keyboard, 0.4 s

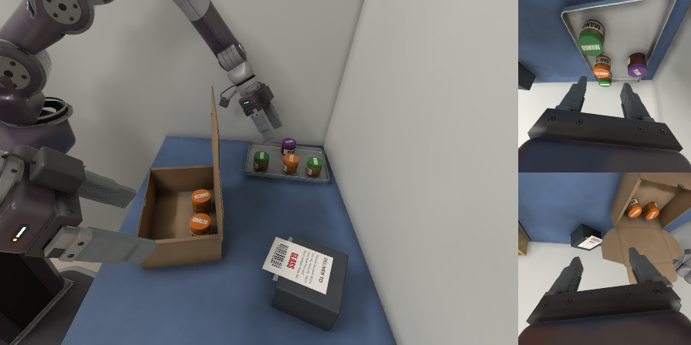R -135 257 213, 59 72 38, -53 -1 85, 84. L 70 374 674, 56 80 -21, 37 -1 93, 62. Base. Camera 497, 5 62 78, 100 -8 0

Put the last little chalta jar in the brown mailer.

L> d38 f28 s12 e6 j1
